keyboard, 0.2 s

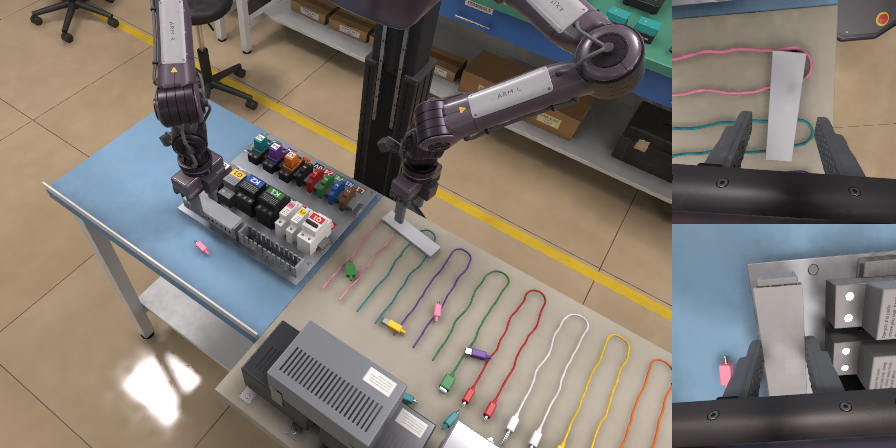R -254 959 776, 0 100 0, 57 0 82, 36. L 201 933 752, 0 100 0, 70 0 71, 57. Base. Camera 1813, 3 80 60, 100 -4 0

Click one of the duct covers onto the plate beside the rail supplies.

R> x36
